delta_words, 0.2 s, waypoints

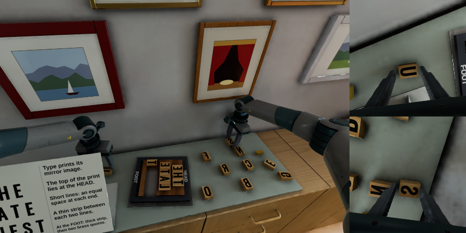R 319 679 633, -1 100 4, -30 -4 95, 58. L -326 658 454, 0 100 7, 100 0 -2, 62. Base. Camera 718, 0 62 78, 100 0 0

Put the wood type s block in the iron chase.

R right 1 up 3 near 4 tipnear 2 tipright 1 L right 0 tipaway 0 B500500500
